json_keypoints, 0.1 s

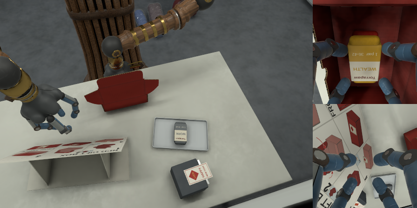R 659 -155 260, 4 20 -98, -38 91 18, 49, tips 0 -34 178, 34 0 179, 0 34 179, -34 0 179. L 427 50 62, 1 0 -100, 64 76 0, 84, tips 0 53 179, 51 -2 178, 2 -51 178, -51 2 178. Base. Camera 1057 99 992, -48 9 -87, 18 98 0
{"right": {"points": [654.7, -179.6, 377.1, 672.2, -186.5, 253.6, 645.6, -123.8, 265.7], "thumb": [0.0, -34.4, 178.4], "index": [34.5, 0.0, 178.5], "middle": [0.0, 34.4, 178.5], "ring": [-34.4, 0.0, 178.5]}, "left": {"points": [426.5, 49.6, 182.2, 460.8, 89.6, 62.4, 393.5, 9.7, 62.0], "thumb": [0.0, 52.7, 178.8], "index": [50.9, -2.4, 178.4], "middle": [2.5, -51.3, 178.1], "ring": [-50.8, 1.8, 178.4]}, "base": [0.0, 0.0, 0.000]}

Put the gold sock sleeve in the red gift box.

{"right": {"points": [654.8, -182.3, 375.6, 674.1, -185.4, 252.2, 644.2, -124.0, 265.6], "thumb": [0.0, -33.8, 177.8], "index": [34.8, 0.0, 178.7], "middle": [0.0, 34.8, 178.7], "ring": [-34.8, 0.0, 178.7]}, "left": {"points": [418.5, 49.2, 206.0, 455.3, 92.5, 86.3, 382.8, 6.3, 85.8], "thumb": [0.0, 56.5, 178.7], "index": [56.0, -0.2, 178.3], "middle": [0.4, -55.3, 178.1], "ring": [-56.1, 0.4, 178.4]}, "base": [0.2, 0.0, 0.000]}
